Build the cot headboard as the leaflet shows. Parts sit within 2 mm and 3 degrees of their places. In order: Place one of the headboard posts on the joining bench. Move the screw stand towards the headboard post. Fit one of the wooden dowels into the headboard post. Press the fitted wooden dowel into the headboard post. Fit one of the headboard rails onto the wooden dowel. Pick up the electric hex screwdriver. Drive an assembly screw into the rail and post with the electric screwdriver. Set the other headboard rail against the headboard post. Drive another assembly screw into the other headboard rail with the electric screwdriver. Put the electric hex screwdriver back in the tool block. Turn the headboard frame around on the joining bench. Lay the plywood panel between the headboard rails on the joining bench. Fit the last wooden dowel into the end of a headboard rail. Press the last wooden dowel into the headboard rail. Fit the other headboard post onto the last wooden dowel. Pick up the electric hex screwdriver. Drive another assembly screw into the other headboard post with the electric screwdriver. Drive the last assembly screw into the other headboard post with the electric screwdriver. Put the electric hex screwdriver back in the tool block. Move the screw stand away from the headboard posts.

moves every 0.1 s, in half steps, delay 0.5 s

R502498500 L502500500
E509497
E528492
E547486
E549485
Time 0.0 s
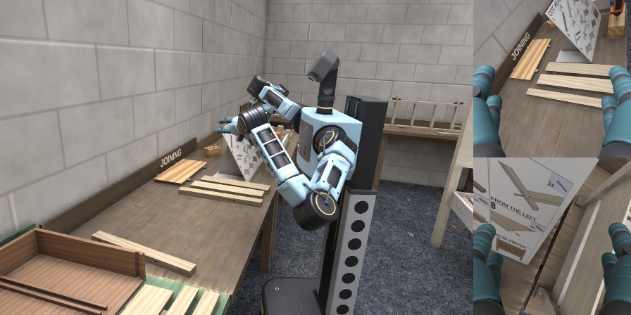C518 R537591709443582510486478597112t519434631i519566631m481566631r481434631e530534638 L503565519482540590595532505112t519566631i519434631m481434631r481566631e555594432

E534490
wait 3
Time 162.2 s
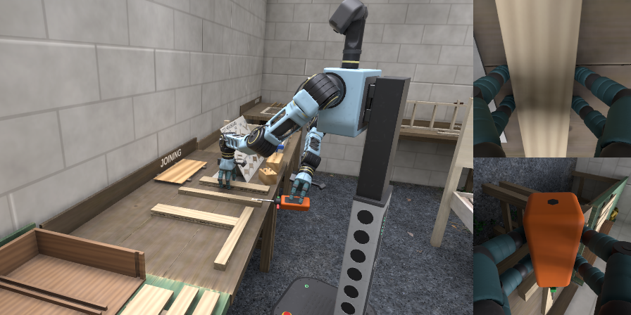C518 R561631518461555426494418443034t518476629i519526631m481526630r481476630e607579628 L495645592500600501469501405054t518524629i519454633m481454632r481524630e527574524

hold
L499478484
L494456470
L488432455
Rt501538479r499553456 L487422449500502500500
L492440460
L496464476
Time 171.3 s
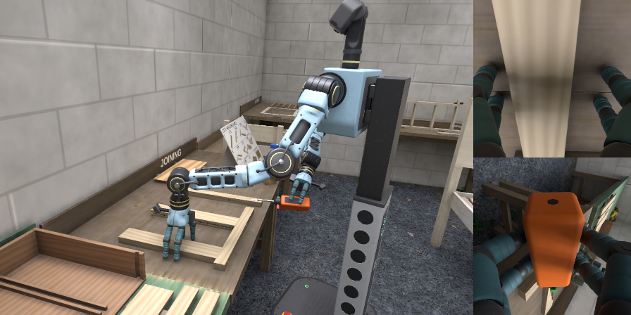C518 R561631518461555426494418443034t518475629i519526631m481526630r481476630e607579628 L460646466501600499529501596107t519558631i519435631m481435631r481557631e535577472

L503486501
L503462501
L503440501
L503428501e506490477
L504436502
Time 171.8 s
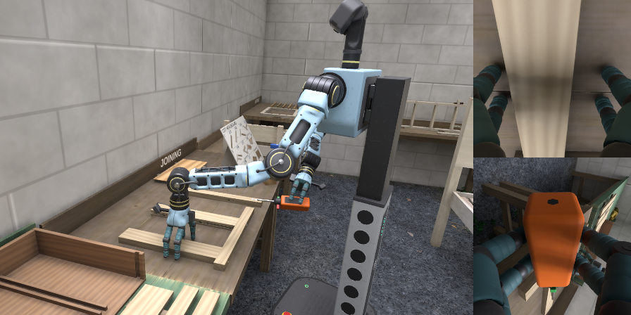C518 R561632518461555426494418443034t518475629i519526631m481526630r481476630e607579628 L460646466501600499529501596101t519558631i519441631m481441631r481558631e535577472

L503458501
hold
L503492501
hold
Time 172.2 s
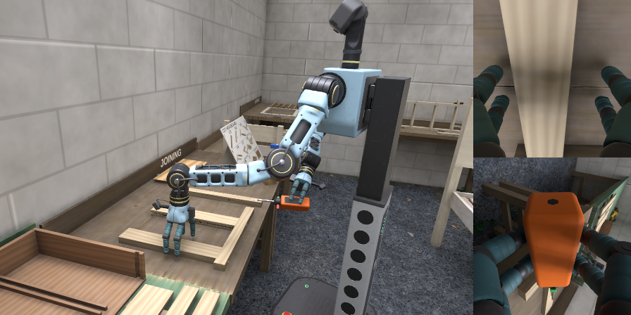C518 R561632518461555426494418443034t518475629i519526631m481526630r481476630e607579628 L460640466500600499529501596100t519558631i519442631m481442631r481558631e536577470

hold
hold
hold
hold
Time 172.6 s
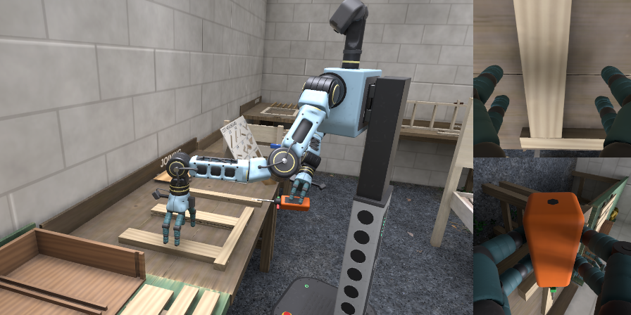C518 R561631518461555426494418443034t518475629i519526631m481526630r481476630e607579628 L460634466500600499529501596100t519558631i519442631m481442631r481558631e536576468

L506498501
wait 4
R489472530487512495500 L507472534507504507500t500488500i500511500m500511500r500487500
R476444557473526489500 L512448567516510513500
R466424581464534486500 L516428594521516517500t500488500i500511500m500511500r500488500
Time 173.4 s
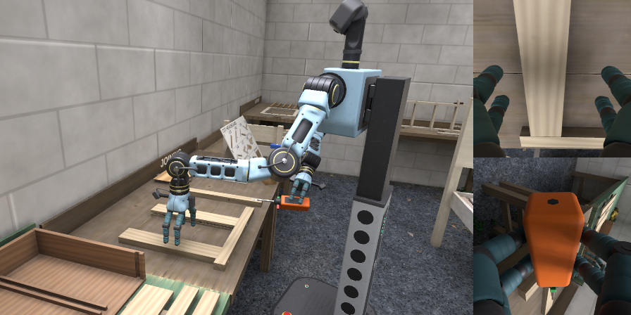C518 R561632518461555426494418443034t518475629i519526631m481526630r481476630e607579628 L460634466501600499529501596100t519558631i519442631m481442631r481558631e536576468

R463416588458538485500 L521420605522518519500t500489500i500511500m500511500r500488500
R462414589457540483500 L519418606524518520500t500488500i500511500m500511500r500488500
R461412588457542483500 L519420606525518519500t500488500i500511500m500511500r500488500
R461412588455542485500 L519420606525518519500t500488500i500511500m500511500r500488500
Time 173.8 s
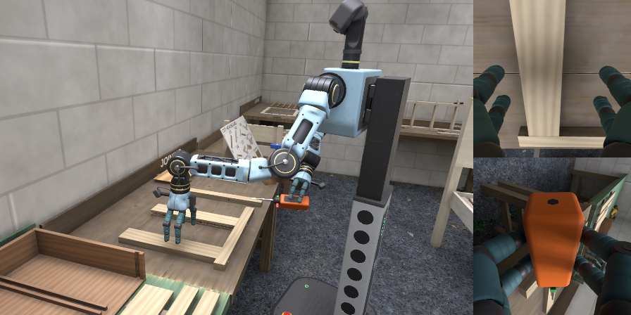C518 R559628521459552425488415448034t518475629i519526631m481526630r481476630e610579631 L460631470498600502531499595085t519550631i519449631m481449631r481550631e539577468

R461412588455540485500 L519420606525520519500t500488500i500511500m500512500r500488500
R462414589457540486500 L520418607526520521500t500488500i500512500m500512500r500488500
R461412588457540486500 L519418608526520521500t500489500i500512500m500512500r500488500
R461412588457542483500 L519418608526518521500t500494500i500513500m500512500r500495500
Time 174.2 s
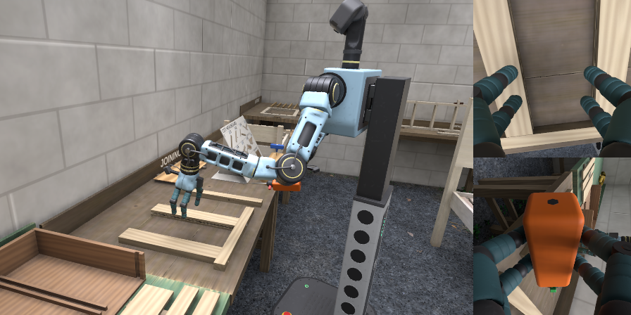C518 R554616534448540424473409470034t518475629i519526631m481526630r481476630e619577639 L462619485489598513539492592063t519538631i519459631m481459631r481539631e543580469

R461412588457542483500 L519420606525518519500t500496500i500506500m500506500r500495500
R461412588457542483500 L519420606525518519500t500499500r500499500
R463416584458540485500 L519420606525520519500t500491497i500511496m500511496r500487496
R474440561469528490500 L518422607525520519500t500499500i500503500m500502500r500497500
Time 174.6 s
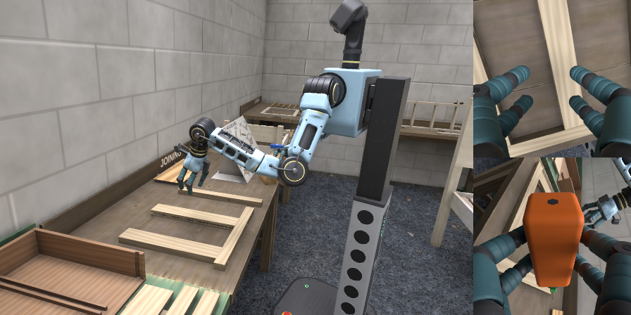C518 R547602548435528429461408500034t518475629i519526631m481526630r481476630e631575644 L465607502480594528550485585036t519524631i519471632m481472632r481526631e545583473

R487466533 L518420607526518521500m500501500
L518420607526518521500t500504501
L517424600525518519500
L513444571517514515500i500499500
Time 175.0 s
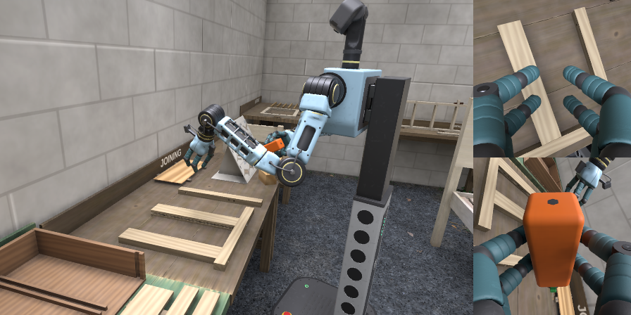C518 R539587562422520440455416531034t518475629i519526631m481526630r481476630e641575644 L467594520473587542560481577023t519519631i519479632m481480631r481521631e545586479

L510468539
hold
hold
hold
